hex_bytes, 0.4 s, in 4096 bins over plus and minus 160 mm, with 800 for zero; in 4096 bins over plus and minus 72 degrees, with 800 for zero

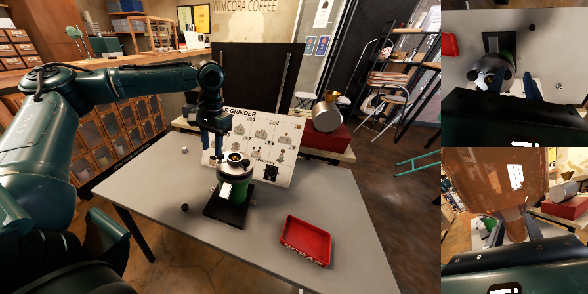R 515 255 226, -60 -1 80, 80 0 60, 42. L -27 280 396, -1 100 0, -80 -1 59, 39. Base. Head 29 35. Camera 530, 0 57 82, 100 0 0

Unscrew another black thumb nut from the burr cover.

800800800800800800B5E6D276D9158067F597EA55800800800800800
